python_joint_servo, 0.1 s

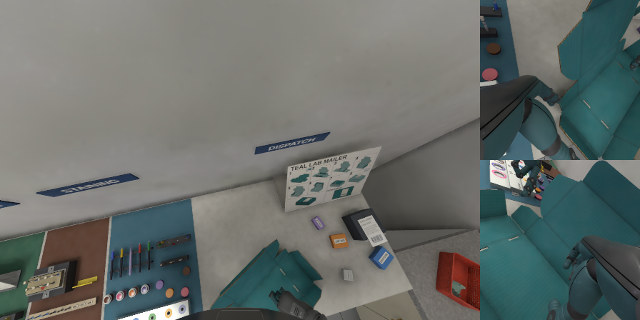R joints -34 70 -70 130 -56 -31 61, -14 -165 81, 0 0 -100, 49 87 0, 35, tips 15 12 112, 15 82 113, 6 44 74, -10 40 66. L joints -50 60 -67 123 -59 -32 144, -123 88 105, -38 -70 -61, -80 -8 59, 94, tips 15 8 124, 23 -98 127, 7 -103 125, -10 -40 66. Torso joints 585. Base. Head 0 66. Camera 220 0 876, 41 0 -91, 0 -100 0
right.servo_j([-0.588, 1.228, -1.229, 2.262, -0.983, -0.539, 1.064])
right.gripper.move(0.035)
right.move_thumb(0.015, 0.012, 0.112)
right.move_index(0.015, 0.082, 0.113)
right.move_middle(0.006, 0.044, 0.074)
right.move_ring(-0.010, 0.040, 0.066)
left.servo_j([-0.865, 1.042, -1.165, 2.151, -1.021, -0.562, 2.515])
left.gripper.move(0.094)
left.move_thumb(0.015, 0.008, 0.124)
left.move_index(0.023, -0.098, 0.127)
left.move_middle(0.007, -0.103, 0.125)
left.move_ring(-0.010, -0.040, 0.066)
torso.move(0.585)
base.move(0.000, 0.000, 0.000)
head.move(0.000, 1.151)

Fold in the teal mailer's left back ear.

right.servo_j([-0.596, 1.248, -1.229, 2.293, -0.980, -0.553, 1.057])
right.move_index(0.015, 0.083, 0.113)
right.move_middle(0.006, 0.044, 0.075)
right.move_ring(-0.010, 0.040, 0.067)
left.servo_j([-0.879, 1.057, -1.166, 2.179, -1.022, -0.577, 2.508])
left.move_index(0.024, -0.103, 0.125)
left.move_middle(0.007, -0.102, 0.125)
left.move_ring(-0.011, -0.040, 0.066)
torso.move(0.568)
